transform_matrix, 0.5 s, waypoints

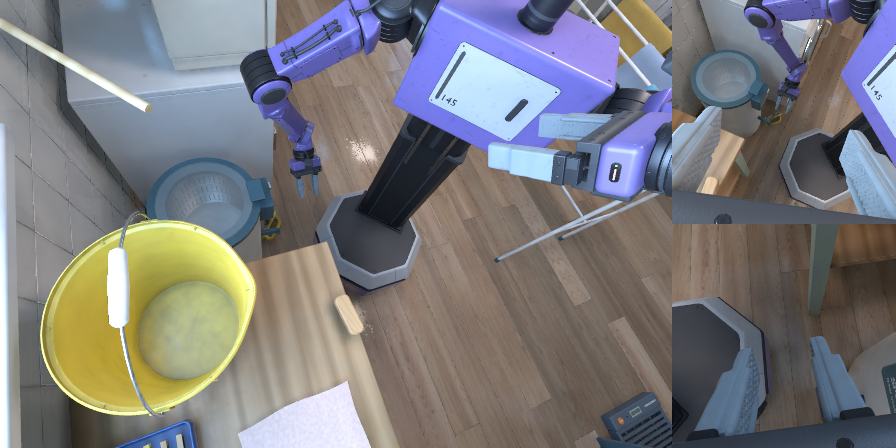R 194 -296 647, 44 45 -78, 73 -68 3, 42. L 395 11 1382, -35 -65 -67, -87 50 -3, 94. Camera 746 -135 1663, -44 -2 -90, -42 89 18
right matrix: 0.515 0.734 0.443 0.194 0.581 -0.678 0.450 -0.296 0.630 0.026 -0.776 0.647; gripper: 0.042
left matrix: -0.359 -0.867 -0.347 0.395 -0.573 0.498 -0.651 0.011 0.737 -0.035 -0.675 1.382; gripper: 0.094

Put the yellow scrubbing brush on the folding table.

right matrix: 0.580 0.256 0.773 0.123 0.356 -0.934 0.042 -0.385 0.732 0.250 -0.633 0.615
left matrix: -0.359 -0.867 -0.347 0.395 -0.573 0.498 -0.651 0.012 0.737 -0.035 -0.675 1.382
